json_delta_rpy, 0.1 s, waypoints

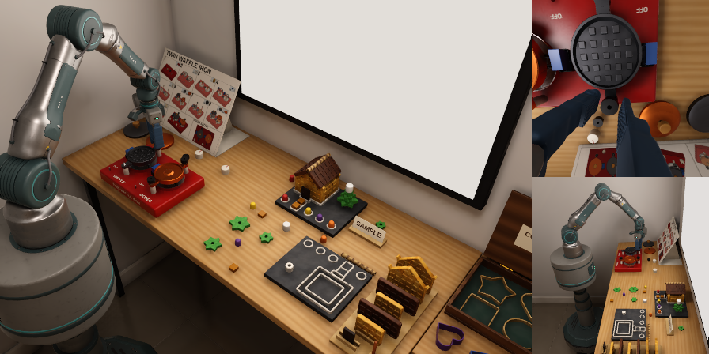R 537 243 103, -1 -1 -100, 26 97 -1, 33. Base. Camera -185 -1105 1139, 53 56 -63, 73 -68 0

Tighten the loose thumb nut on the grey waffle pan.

{"arm": {"position": {"x": -7.7, "y": -1.4, "z": 0.0}, "rotation": {"roll": 0.1, "pitch": 0.1, "yaw": 32.3}, "grip": 0.12}, "base": {"forward": 0.0, "left": 0.2, "turn_left": 0.0}}
